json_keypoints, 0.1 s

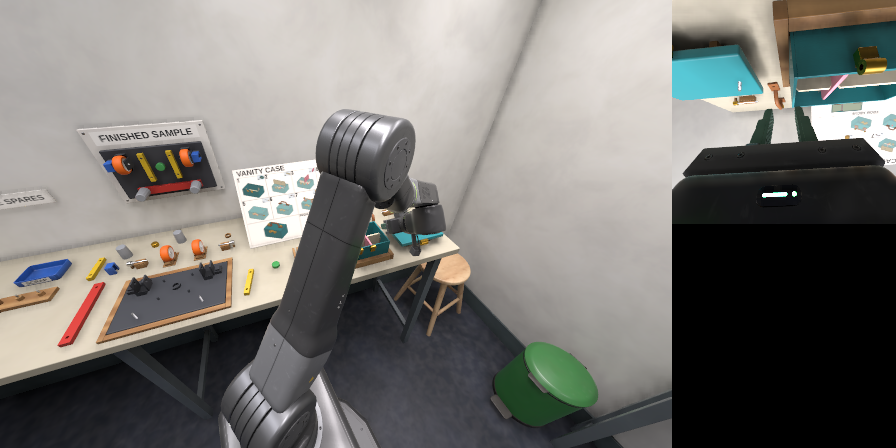R 374 -522 113, 76 -13 -64, 17 98 0, 30. Base. Camera -94 -44 613, 69 -38 -61, -48 -87 0
{"arm": {"points": [282.9, -506.2, 188.7, 369.9, -547.0, 112.5, 378.6, -497.5, 112.5]}, "base": [0.0, 0.0, 0.000]}

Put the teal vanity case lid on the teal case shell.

{"arm": {"points": [260.2, -548.0, 178.2, 351.1, -589.5, 107.2, 359.8, -540.0, 107.2]}, "base": [-0.2, 0.0, 0.000]}
